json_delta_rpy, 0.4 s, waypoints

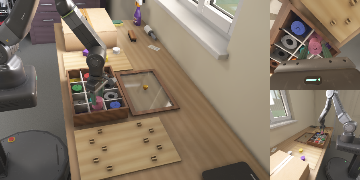R 444 -209 111, 0 0 -100, -69 -72 0, 47. Base. Camera 290 -1059 853, 29 73 -62, 95 -31 8

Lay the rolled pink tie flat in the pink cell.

{"arm": {"position": {"x": 0.1, "y": -0.2, "z": -39.8}, "rotation": {"roll": -0.1, "pitch": 0.0, "yaw": 0.0}, "grip": 0.41}, "base": {"forward": -0.2, "left": -0.2, "turn_left": 0.0}}
